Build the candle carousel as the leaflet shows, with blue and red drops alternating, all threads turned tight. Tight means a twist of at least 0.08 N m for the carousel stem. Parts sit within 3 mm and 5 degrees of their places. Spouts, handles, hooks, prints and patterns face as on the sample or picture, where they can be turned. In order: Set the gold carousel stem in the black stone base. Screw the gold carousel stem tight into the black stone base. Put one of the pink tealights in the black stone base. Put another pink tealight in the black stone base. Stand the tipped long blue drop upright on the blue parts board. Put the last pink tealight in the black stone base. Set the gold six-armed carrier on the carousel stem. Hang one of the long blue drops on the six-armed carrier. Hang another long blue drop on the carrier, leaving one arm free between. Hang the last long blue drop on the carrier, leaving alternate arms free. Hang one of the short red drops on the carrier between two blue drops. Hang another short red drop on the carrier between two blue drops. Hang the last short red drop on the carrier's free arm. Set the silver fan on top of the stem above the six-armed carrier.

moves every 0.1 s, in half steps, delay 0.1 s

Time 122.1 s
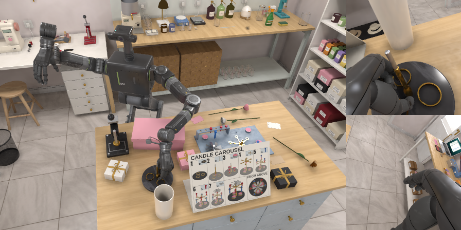C541 R348678527500600500479500402096t515488623i521606624m504606625r487607622l472604602e321686596 L487782450466593485460500592013t515473624i515433625m506457574r490460566l478461560e535739548

L498496501
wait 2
L499498503500498500500t500498500i500502500
Lt500496500i500505500
hold
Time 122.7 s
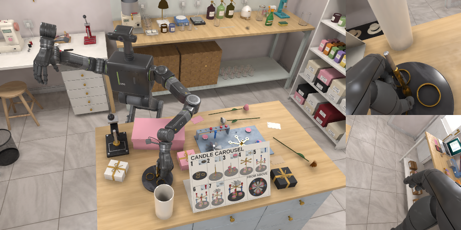C541 R348678527500600500479500402096t515488623i521606624m504606625r487607622l472604602e321686596 L487782450466593485460500592012t515473624i515433625m506457574r490460566l478461560e535739548

L501496502500502500500t500496500i500505500
Lt500497500i501505500
L501496502500502500500t500497500i501505500
L500498500500510500500t500501500i501505500
